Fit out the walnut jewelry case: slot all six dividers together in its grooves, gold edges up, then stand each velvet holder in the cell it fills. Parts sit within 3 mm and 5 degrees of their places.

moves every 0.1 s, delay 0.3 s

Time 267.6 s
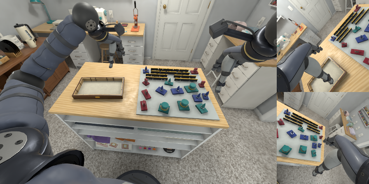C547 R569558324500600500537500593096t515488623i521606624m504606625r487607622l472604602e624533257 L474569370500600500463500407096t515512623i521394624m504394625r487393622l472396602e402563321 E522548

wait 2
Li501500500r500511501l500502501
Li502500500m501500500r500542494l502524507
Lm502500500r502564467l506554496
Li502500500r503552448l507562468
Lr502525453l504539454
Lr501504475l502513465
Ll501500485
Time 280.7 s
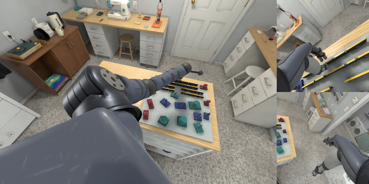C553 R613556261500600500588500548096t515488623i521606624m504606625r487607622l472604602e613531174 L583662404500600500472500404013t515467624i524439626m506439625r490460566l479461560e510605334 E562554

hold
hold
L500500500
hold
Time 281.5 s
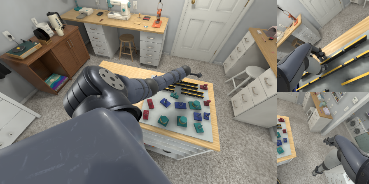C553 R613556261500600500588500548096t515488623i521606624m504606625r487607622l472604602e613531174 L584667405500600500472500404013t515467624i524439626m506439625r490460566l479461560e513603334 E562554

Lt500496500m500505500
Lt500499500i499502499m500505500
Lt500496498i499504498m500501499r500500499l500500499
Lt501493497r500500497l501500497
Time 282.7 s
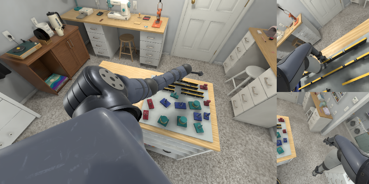C553 R613556261500600500588500548096t515488623i521606624m504606625r487607622l472604602e613531174 L584663404500600499473499404001t515464624i524449626m506447624r490460561l479461555e512604334 E562554

L442486494
L439495493499499500500
L438500493
L438501493499499501500
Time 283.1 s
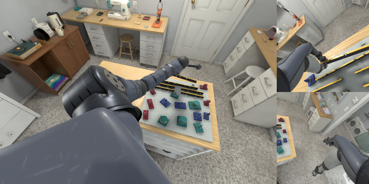C553 R613556261500600500588500548096t515488623i521606624m504606625r487607622l472604602e613531174 L571648403500600500474500403001t514463624i523450626m506446625r490459560l478460554e497609336 E562554

L438501493500499501500
L438500493500499500500
L438500494500498500500
L439500494i501498500m500503498r500499499
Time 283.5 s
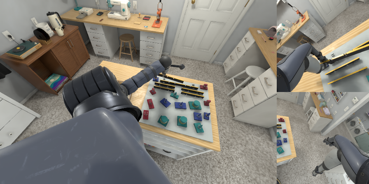C553 R613556261500600500588500548096t515488623i521606624m504606625r487607622l472604602e613531174 L545647399500600499475500403001t514463624i523450626m506446625r490459559l478460554e472614332 E562554

L439500493
L439500493500499501500
L439500493
L440500493500499500500
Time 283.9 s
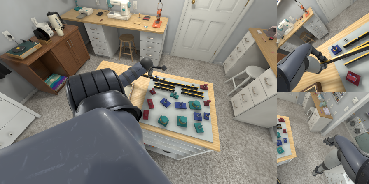C553 R613556261500600500588500548096t515488623i521606624m504606625r487607622l472604602e613531174 L518647396500600500477500403001t514463624i523450626m506446625r490459559l478460554e449613324 E562554

L440500493500498500500e464484470
L439501493
L439504493
L440508493500499500500
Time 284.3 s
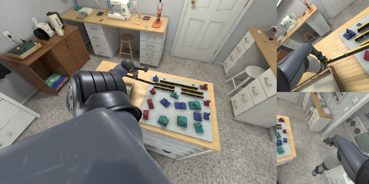C553 R613556261500600500588500548096t515488623i521606624m504606625r487607622l472604602e613531174 L491647393500600500478500402001t515463624i524449626m506446624r490458559l478460554e430608311 E562554

L445512494
L452517494500499501500
L467519496
L482518498
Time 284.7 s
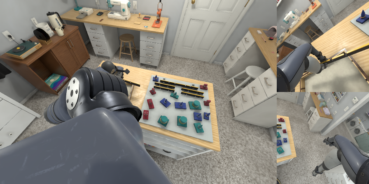C553 R613556261500600500588500548096t515488623i521606624m504606625r487607622l472604602e613531174 L465648390500600500480500402001t515463624i524449626m506446624r490458559l478460554e417601297 E562554

L494511499
hold
L500500500
hold
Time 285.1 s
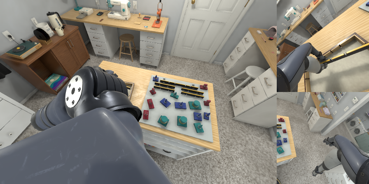C553 R613556261500600500588500548096t515488623i521606624m504606625r487607622l472604602e613531175 L449656388500600500481500402001t515463624i524449626m506446624r490458559l478460554e414598291 E562554

L500500500500499500500
L501501500500495499500
L501502500501492498500
L501502500501490498500
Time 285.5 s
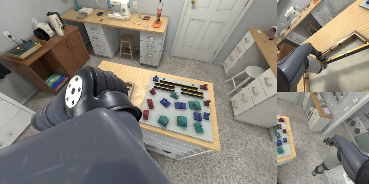C553 R613556261500600500588500548096t515488623i521606624m504606625r487607622l472604602e613531175 L449657388500600500481500402001t515463624i524449626m506446624r490458559l478460554e414598291 E562554

L502502500501490498500t503493498i500499500
L501504500
L500507500500498500500
L500506500
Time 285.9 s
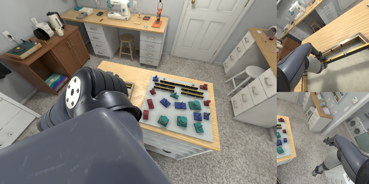C553 R613556261500600500588500548096t515488623i521606624m504606625r487607622l472604602e613531174 L449658388502600501493501400001t515463624i524449626m506446624r490458559l478460554e417602289 E562554

hold
hold
hold
L499497499501502500500
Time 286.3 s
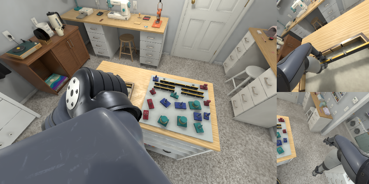C553 R613556261500600500588500548096t515488623i521606624m504606625r487607622l472604602e613531174 L450660388503600502497502400001t515463624i524449626m506446624r490458559l478460554e419605288 E562554

L499496499501503499500
L499499500
L499502500500501500500
L500502500
hold
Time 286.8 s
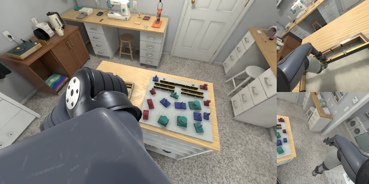C553 R613556261500600500588500548096t515488623i521606624m504606625r487607622l472604602e613531175 L449659388503600502495503400001t515463624i524449626m506446624r490458559l478460554e418604287 E562554

hold
hold
L500501500
L500502500
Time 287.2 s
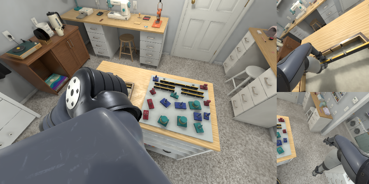C553 R613556261500600500588500548096t515488623i521606624m504606625r487607622l472604602e613531174 L449660388503600502494503400001t515463624i524449626m506446624r490458559l478460554e418603288 E562554

L501503500
L501503500
L500502499
L500503499
L500504500
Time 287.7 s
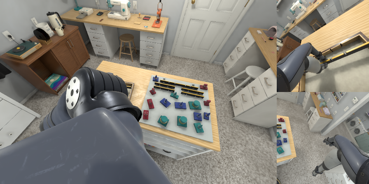C553 R613556261500600500588500548096t515488623i521606624m504606625r487607622l472604602e613531174 L449660388503600502494503400001t515463624i524449626m506446624r490458559l478460554e419604288 E562554

L500504500
hold
hold
hold
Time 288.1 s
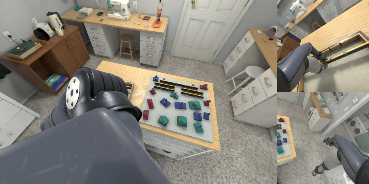C553 R613556261500600500588500548096t515488623i521606624m504606625r487607622l472604602e613531175 L449662388503600502494503400001t515463624i524449626m506446624r490458559l478460554e419604288 E562554

L500501500
L500503500
L500505501
L500506500
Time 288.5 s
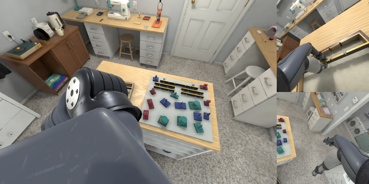C553 R613556261500600500588500548096t515488623i521606624m504606625r487607622l472604602e613531174 L449663388503600502494503400001t515463624i524449626m506446624r490458559l478460554e419604287 E562554

L500506500
L500505500
L500505500
L500505500
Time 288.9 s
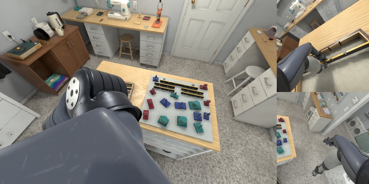C553 R613556261500600500588500548096t515488623i521606624m504606625r487607622l472604602e613531174 L450665388503600502494502400001t515463624i524449626m506446624r490458559l478460554e420605288 E562554

L500504500
L500502500t501493498
L500501500
hold
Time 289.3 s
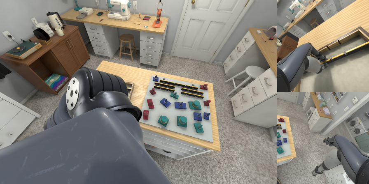C553 R613556261500600500588500548096t515488623i521606624m504606625r487607622l472604602e613531175 L449667388503600502494503400001t515463624i524449626m506446624r490458559l478460554e421606288 E562554

hold
Lt501497499m500501500
L500500500t501500500m500501500
L500499500t500502500i500498501m500498500
L500497500t500503500i500495501m500497500
L499489500t500503500i501491502m500495500
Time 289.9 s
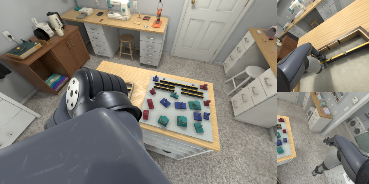C553 R613556261500600500588500548096t515488623i521606624m504606625r487607622l472604602e613531175 L449667388503600502494503400001t515464624i524449626m507446624r490458559l478460554e421606288 E562554

L502481500t500504500i500488501m500495500r500500502l500500502
L515477500t500502500i500492500r500500503l501501502
L531478501500501500500t500499500i500493500m500498501r500500504l501502503
L547486502500502500500i500498499m500499501l501501503
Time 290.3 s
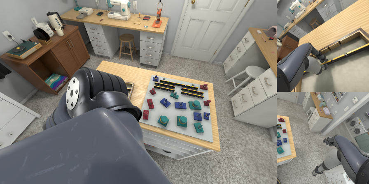C553 R613556261500600500588500548096t515488623i521606624m504606625r487607622l472604602e613531174 L449664388503600502494503400007t515467624i523447627m507443624r490458559l478460554e420605288 E562554

L558493503499503501500t500499500m500499501l500500502
L563497503499503501500i500501499r500500502l500500502e526517524
L563499504500503500500e529517524
L562500503500503500500l500500502e533517524
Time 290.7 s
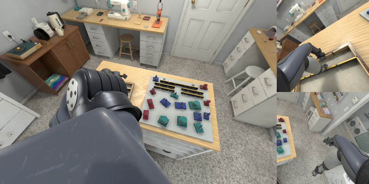C553 R613556261500600500588500548096t515488623i521606624m504606625r487607622l472604602e613531175 L465657389503600502492503400013t515467625i523438627m507440625r490458563l479461557e423608291 E562554

L562500502499503500500r500501501e535516525
L562500502499503500500
L562500503500503500500r500501501
L562499503500503500500
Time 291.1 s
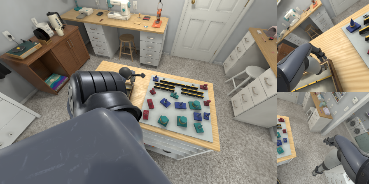C553 R613556261500600500588500548096t515488623i521606624m504606625r487607622l472604602e613531174 L493656390502600502487502401013t515467624i523439626m507439625r490459564l479461559e436616301 E562554

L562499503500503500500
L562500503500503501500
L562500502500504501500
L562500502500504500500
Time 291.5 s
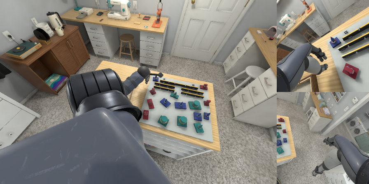C553 R613556261500600500588500548096t515488623i521606624m504606625r487607622l472604602e613530174 L520656392502600501483501401013t515467624i523439626m507439625r490460565l479461560e454621312 E562554

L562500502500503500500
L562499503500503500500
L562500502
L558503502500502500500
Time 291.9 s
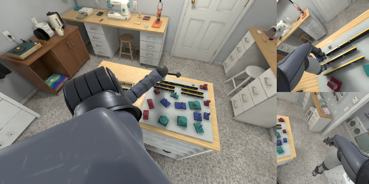C553 R613556261500600500588500548096t515488623i521606624m504606625r487607622l472604602e613530175 L547656393500600500478500403013t515467624i523439626m507439625r490460565l479461560e475622319 E562554

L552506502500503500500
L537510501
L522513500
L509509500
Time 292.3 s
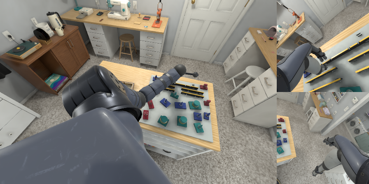C553 R613556261500600500588500548096t515488623i521606624m504606625r487607622l472604602e613530175 L573657395499600500474500403013t515467624i523439626m507439625r490460565l479461560e498617324 E562554

hold
hold
hold
L500507500
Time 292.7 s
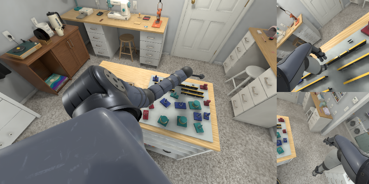C553 R613556261500600500588500548096t515488623i521606624m504606625r487607622l472604602e613530174 L582661395500600500473500404013t515467624i523439626m507439625r490460565l479461560e509612325 E562554

L500514500499501500500
L500515499
L500511500
L500506500
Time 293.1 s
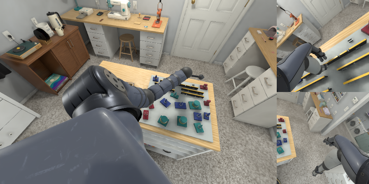C553 R613556261500600500588500548096t515488623i521606624m504606625r487607622l472604602e613531175 L582663395500600500473500404013t515467624i523439626m507439625r490460565l479461560e509613325 E562554

L500502499
L500500499
hold
Lt500495500i500506500m500505500
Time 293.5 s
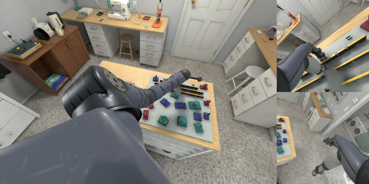C553 R613556261500600500588500548096t515488623i521606624m504606625r487607622l472604602e613531174 L582667395500600499472499404013t515467624i523439626m507439625r490460565l479461560e509612325 E562554

L500499501501499499500
Lt500495500i500507500m500506500
Lt500495500i500507499m500506500
L500500500t500495500m500505500
Lt501497499i500503499m500501499
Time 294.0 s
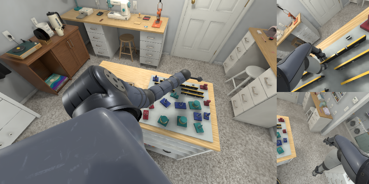C553 R613556261500600500588500548096t515488623i521606624m504606625r487607622l472604602e613531174 L582667395500600500473500404006t515464625i523443626m507443626r490460565l479461560e509613324 E562554

Lt501493497i499503498m499501498r500500498l500499498
Lr500500497l501500497
Lt501491498i499506499m499505499
L500498500m500505499r500500497l501500497
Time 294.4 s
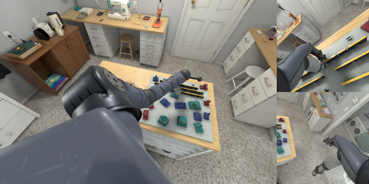C553 R613556261500600500588500548096t515488623i521606624m504606625r487607622l472604602e613531175 L582667395501600500473501404001t515463625i524447626m507447626r490460565l479461560e509613324 E562554

L500489500
L498479500
L492467499500502500500r499499498l500499498
L483460498500505500500e478505507
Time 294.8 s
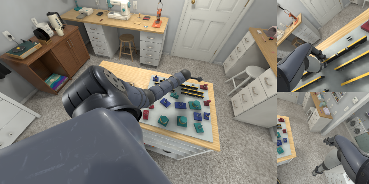C553 R613556261500600500588500548096t515488623i521606624m504606625r487607622l472604602e613531174 L582667395501600500473500404000t515462625i525447627m506447626r491460562l479461557e509613324 E562554

L467464496500511500500
L452474493499517500500
L444487492499522500500
L442495491500526500500
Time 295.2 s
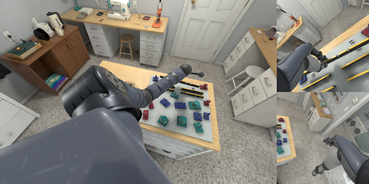C553 R613556261500600500588500548096t515488623i521606624m504606625r487607622l472604602e613531175 L578654395501600501470501405000t515463625i524448626m506447626r490459560l479460554e503614326 E562554

L445499491500527500500
L449500492499527500500
L453500493499527500500
L456500493500527500500
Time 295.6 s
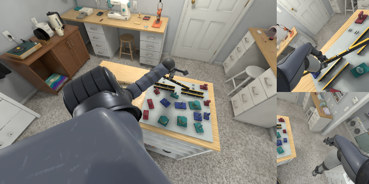C553 R613556261500600500588500548096t515488623i521606624m504606625r487607622l472604602e613531174 L556647391501600500442501418000t515463625i524448626m506447626r490459559l479460554e477618327 E562554

L458500494500527500500
L459500494499527500500
L460500494499527500500
L461500494500527500500
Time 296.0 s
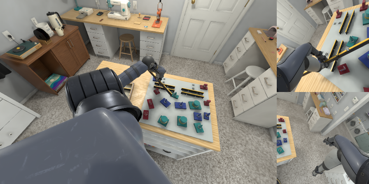C553 R613556261500600500588500548096t515488623i521606624m504606625r487607622l472604602e613531174 L535647387501600500415501448000t515463625i524448626m506447626r490459559l479460554e451611329 E562554

L463500494500527500500
L464500494500527501500
L464500494500527501500
L465500494499527500500
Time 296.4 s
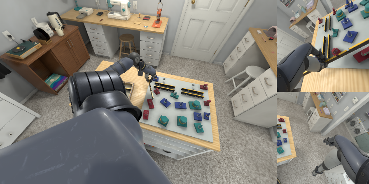C553 R613556261500600500588500548096t515488623i521606624m504606625r487607622l472604602e613531174 L518647384501600500401501486000t515463625i524448626m506447626r490459559l479460554e436601330 E562554

L465500494499527500500
L465500494500527500500
L465501494500527500500
L465501494500526501500
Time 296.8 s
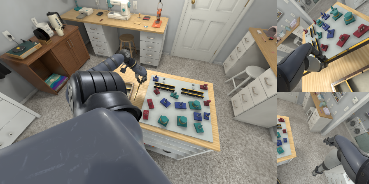C553 R613556261500600500588500548096t515488623i521606624m504606625r487607622l472604602e613531174 L502647381500600500404501527000t515463625i524448626m506447626r490459559l479460554e430596331 E562554

L466500494500526501500
L466500494500527501500
L466501494500527501500
L466501494500527500500
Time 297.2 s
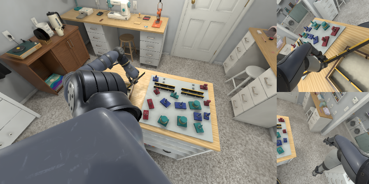C553 R613556261500600500588500548096t515488623i521606624m504606625r487607622l472604602e613531174 L487647379501600500422501562000t515463625i524448626m506447626r490459559l479460554e428591332 E562554

L466502494500527500500e491478506
L465503494500527501500e491475507
L465505493500527501500e492482503
L465508493500526500500
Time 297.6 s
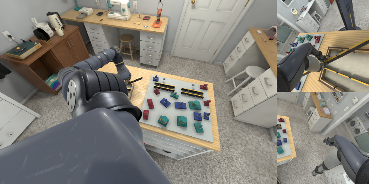C553 R613556261500600500588500548096t515488623i521606624m504606625r487607622l472604602e613531174 L472647376501600500453501588000t515463625i524448626m506447626r490459559l479460554e425585334 E562554

L467511494500525500500
L469514494500523500500
L477516495500517500500
L486516497500510501500
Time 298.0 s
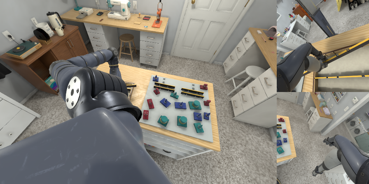C553 R613556261500600500588500548096t515488623i521606624m504606625r487607622l472604602e613531174 L457649373500600500491500600000t515463625i524448626m506447626r490459559l479460554e421577335 E562554

L494510499500505501500
hold
hold
hold
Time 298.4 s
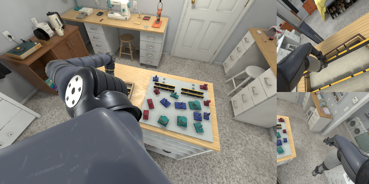C553 R613556261500600500588500548096t515488623i521606624m504606625r487607622l472604602e613531175 L446656371500600500517500598000t515463625i524448626m506447626r490459559l479460554e420576334 E562554

L501501499500496501500
L502502499500493501500
L501505500499495501500
L500506500
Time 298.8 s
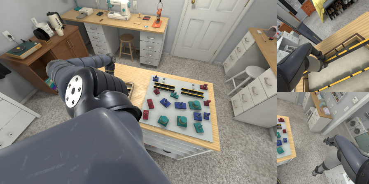C553 R613556261500600500588500548096t515488623i521606624m504606625r487607622l472604602e613531174 L446657371500600500519500598000t515463625i524448626m506447626r490459559l479460554e420576334 E562554

L500504500
hold
L500500500
hold
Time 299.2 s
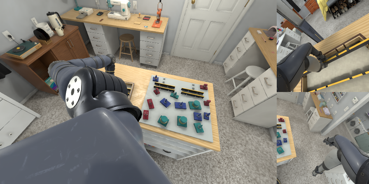C553 R613556261500600500588500548096t515488623i521606624m504606625r487607622l472604602e613531174 L446659371498600498512502599000t515463625i524448626m506447626r490459559l479460554e421578335 E562554

L500500500
L500501500
L500502500
L500502500
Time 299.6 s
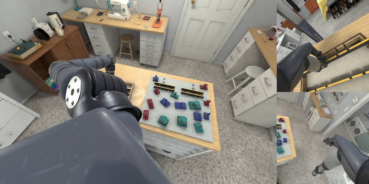C553 R613556261500600500588500548096t515488623i521606624m504606625r487607622l472604602e613531175 L446659371498600499512502599000t515463625i524448626m506447626r490459559l479460554e421578335 E562554

L500502500501500499500
L500502500
L500503499
L500504500
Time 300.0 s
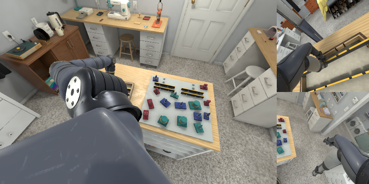C553 R613556261500600500588500548096t515488623i521606624m504606625r487607622l472604602e613531174 L446660371499600499512501599000t515463625i524448626m506447626r490459559l479460554e421578335 E562554

L500504500
L500502500
hold
hold
